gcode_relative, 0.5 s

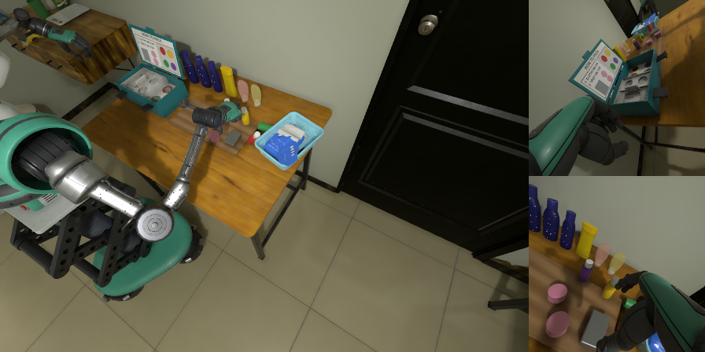R 525 -393 844, 17 20 -97, 99 -3 16, 89, tips 15 -5 124, 23 97 125, 6 100 125, -10 40 66, -21 39 60. L 544 410 900, 9 -15 -99, -49 86 -17, 22, tips 15 -29 125, 21 -65 125, 4 -65 126, -13 -66 122, -28 -68 109. Base. Camera 31 -874 1528, 42 30 -86, 47 -88 -7

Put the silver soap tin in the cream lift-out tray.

T1 G91 G1 X0.2 Y1.3 Z-47.2 A3.6 B6.7 C2.5 S86.4
T1 M100 (thumb) 0.0 0.1 -0.2
T1 M100 (index) -0.1 0.4 0.2
T1 M100 (middle) -0.1 -2.1 0.0
T1 M100 (ring) 0.1 0.1 0.8
T1 M100 (little) -0.3 0.5 -1.3
T2 G91 G1 X0.0 Y0.0 Z0.0 A0.0 B0.0 C0.0 S22.0
